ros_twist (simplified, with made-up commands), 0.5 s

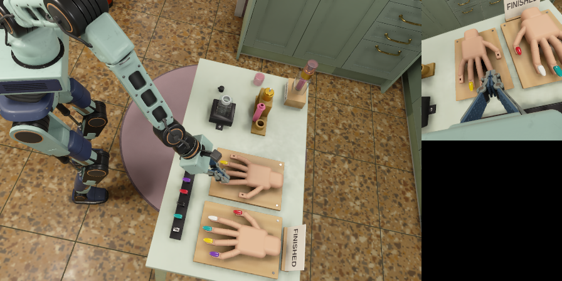R 555 -424 50, 60 -22 -77, -34 -94 0, 0. Camera 319 -789 1021, 20 45 -87, 98 -16 13

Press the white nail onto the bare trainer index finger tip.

twist: {linear: {x: 0.000, y: -0.001, z: -0.037}, angular: {x: 0.00, y: 0.00, z: 0.00}}
gripper: {position: 0.000}
